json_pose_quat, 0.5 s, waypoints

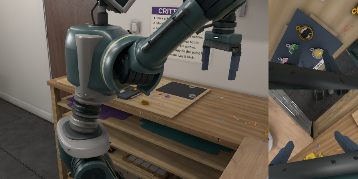R 325 -261 302, 0 0 -100, 0 100 0, 110. L 276 359 76, 0 0 -100, -63 -78 0, 53. Base. Camera -229 -824 500, 40 85 -34, 91 -42 2
{"right": {"position": [0.325, -0.261, 0.302], "rotation": [0.000, 0.000, 1.000, 0.000], "gripper": 0.110}, "left": {"position": [0.276, 0.359, 0.076], "rotation": [0.002, -0.942, 0.335, 0.002], "gripper": 0.053}, "base": [0.000, 0.000, 0.000]}

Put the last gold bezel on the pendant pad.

{"left": {"position": [0.312, 0.222, 0.056], "rotation": [-0.001, -0.856, 0.518, 0.000]}}
